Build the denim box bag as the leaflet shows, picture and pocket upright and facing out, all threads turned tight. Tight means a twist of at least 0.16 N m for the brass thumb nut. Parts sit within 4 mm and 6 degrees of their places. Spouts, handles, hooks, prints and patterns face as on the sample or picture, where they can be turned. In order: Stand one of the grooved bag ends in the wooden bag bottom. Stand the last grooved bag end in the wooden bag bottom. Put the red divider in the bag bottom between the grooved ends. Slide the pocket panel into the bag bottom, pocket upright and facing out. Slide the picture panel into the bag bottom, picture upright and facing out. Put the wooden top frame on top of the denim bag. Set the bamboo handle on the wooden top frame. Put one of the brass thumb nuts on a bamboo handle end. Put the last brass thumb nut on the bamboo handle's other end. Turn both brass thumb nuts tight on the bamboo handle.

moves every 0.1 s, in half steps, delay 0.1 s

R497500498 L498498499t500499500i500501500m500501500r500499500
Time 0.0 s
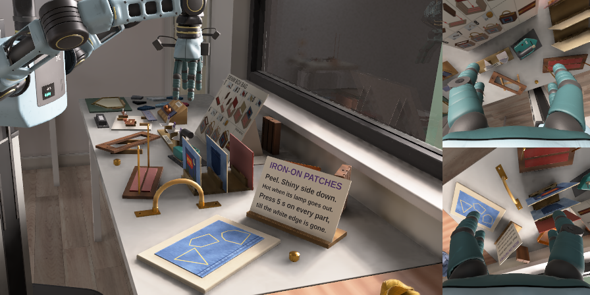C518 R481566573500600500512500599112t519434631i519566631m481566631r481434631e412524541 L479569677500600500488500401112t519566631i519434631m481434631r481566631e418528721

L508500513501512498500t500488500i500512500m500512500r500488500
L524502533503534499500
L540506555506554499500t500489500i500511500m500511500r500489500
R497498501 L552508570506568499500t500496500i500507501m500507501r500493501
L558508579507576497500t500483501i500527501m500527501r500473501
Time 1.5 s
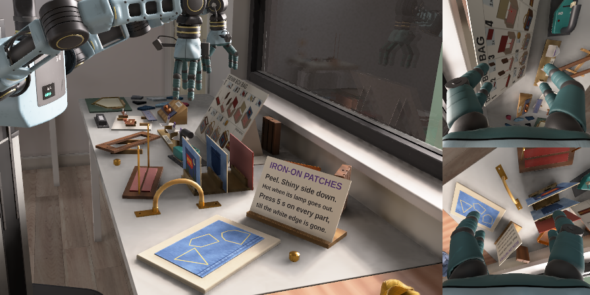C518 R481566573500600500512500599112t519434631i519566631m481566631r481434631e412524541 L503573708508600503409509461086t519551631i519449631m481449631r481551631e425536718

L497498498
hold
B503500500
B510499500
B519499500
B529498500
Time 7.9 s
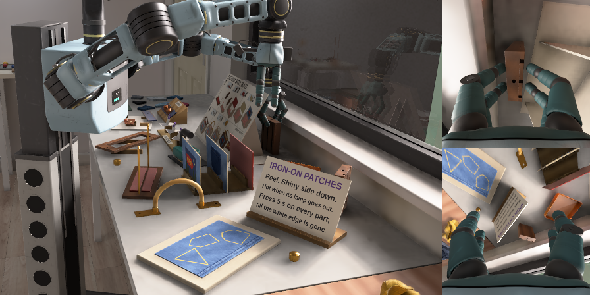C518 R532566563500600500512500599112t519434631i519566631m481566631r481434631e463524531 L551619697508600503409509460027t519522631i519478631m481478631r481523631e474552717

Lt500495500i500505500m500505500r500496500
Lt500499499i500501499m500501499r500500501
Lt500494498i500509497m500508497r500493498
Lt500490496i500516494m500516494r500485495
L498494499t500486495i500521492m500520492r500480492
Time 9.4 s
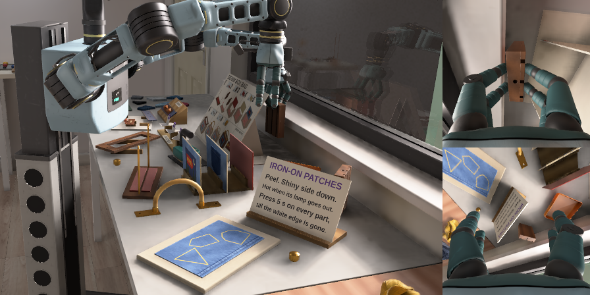C518 R532566563500600500512500599112t519434631i519566631m481566631r481434631e463524531 L555603698508600503409509460021t519518631i519481631m481482631r481519631e475547714

L497496498
hold
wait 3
R482508495501474496500 L497470498
R467516492499448490500 L497444498
R454522489502428487500 L495418497
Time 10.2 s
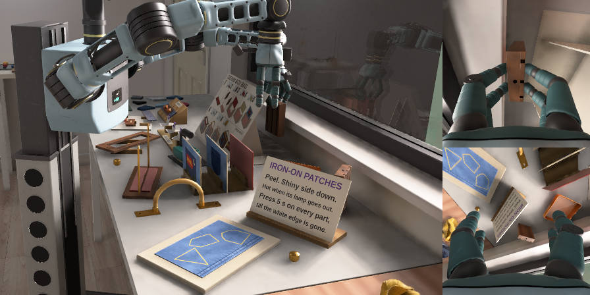C518 R531568562502600500502500600112t519434631i519566631m481566631r481434631e461524528 L555599698508600503409509460021t519518631i519481631m481482631r481519631e475546714

R450522489503420485500 L487406494
R450524489505418484500 L477398492
R452526490505418484500 L464394489e488458497
R451526492507418486500 L455390485
R450526489509418487500 L449388483
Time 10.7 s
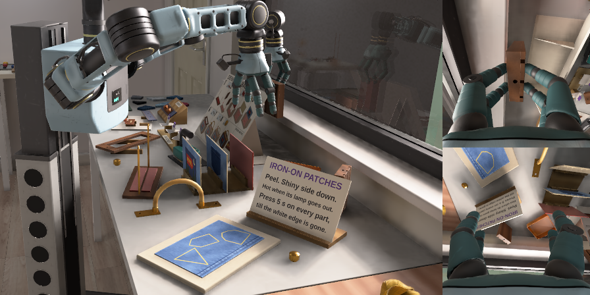C518 R522572561511599505453500588112t519434631i519566631m481566631r481434631e454526516 L552582697508600503409509460021t519518631i519481631m481482631r481519631e474541714

R450524489509418489500 L453386484
R451526487511418490500 L459382485502500501500
R453526488513418492500 L467380488
R454526489514418493500e470538459 L466384487
R454526489515416495500 L441404480
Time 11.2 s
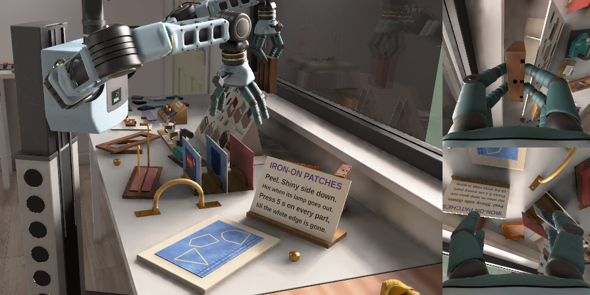C518 R513577559511598519413501549112t519434631i519566631m481566631r481434631e447534503 L544559695508600503409509461021t519518631i519481631m481482631r481519631e470533713

R454526489515416495500 L412430471e457470522
R452524490516416498500 L385460460500496500500e437480545
R452524490517418499500 L371484452500492500500e434492553
R453526491516418501500 L370504436499482502500e444502545
R456526490515418503500 L378516420499470502500e460504531
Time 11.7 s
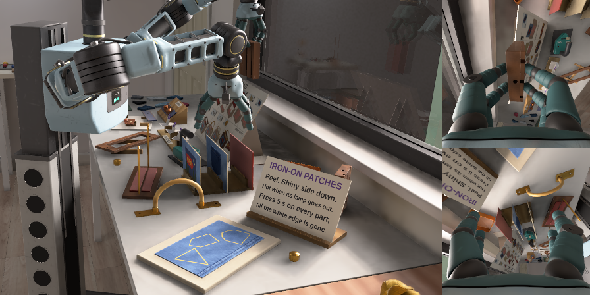C518 R503583557496594534401500488112t519434631i519566631m481566631r481434631e442542497 L523548686509599504410510457021t519518631i519481631m481482631r481519631e459528719

R458528491516416505500 L388526405499460502500e475498517
R459526493513420506500 L395530398498450503500e486488503
R470518495511442505500 L398534393498446503500e492480490
R481508497 L399534391498444503500e496472481
L400534389499444502500e506470473
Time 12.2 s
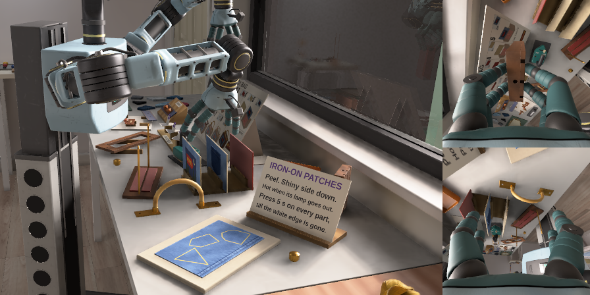C518 R496587556477591535416500445112t519434631i519566631m481566631r481434631e444545496 L505553668507599507426510434021t519518631i519481631m481482631r481519631e456526721

L400534389497444501500e510464463
L403534389497442501500e510458456
L402536390497442501500e507450445
L402534390496442502500e504446436
L402534390496444502500
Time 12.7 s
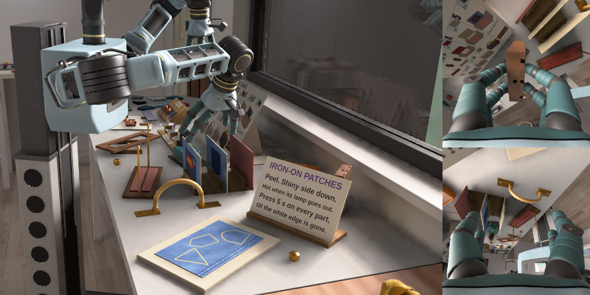C518 R496588556476591535418500443112t519434631i519566631m481566631r481434631e444546497 L484560644505599509460510409021t519518631i519481631m481482631r481519631e457516711

L408532399496446502500
L419530411499452502500e514464431
L444520439499468502500e516480451
L467512466499482502500e515494474
hold
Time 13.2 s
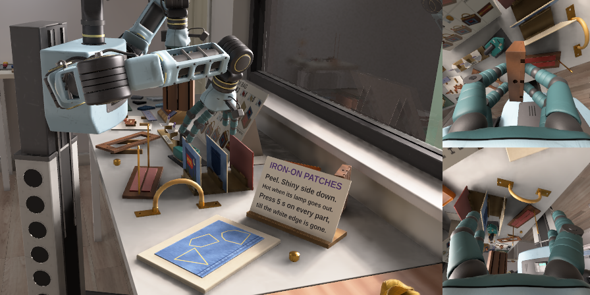C518 R495588555476590535418500443112t519434631i519566631m481566631r481434631e444546497 L470565628502599510486510401021t519518631i519481631m481482631r481519631e458509699

Lt500488496m500518493r500481492
hold
hold
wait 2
L499500502
R496498502 L499500504
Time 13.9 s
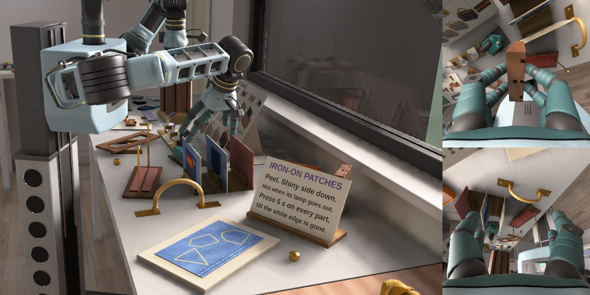C518 R496588556476591535418500443112t519434631i519566631m481566631r481434631e444546497 L470566628501600509488509401021t519518631i519481631m481482631r481519631e459509698

hold
hold
hold
hold
B495500504
B483499515
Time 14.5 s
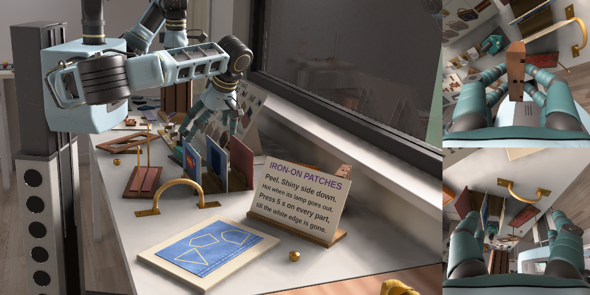C518 R495587556476591535418500443112t519434631i519566631m481566631r481434631e444546496 L470566628501600509488509401021t519518631i519481631m481482631r481519631e459509699

B468497529
B458496538
B457496538
B466497529
B483498515
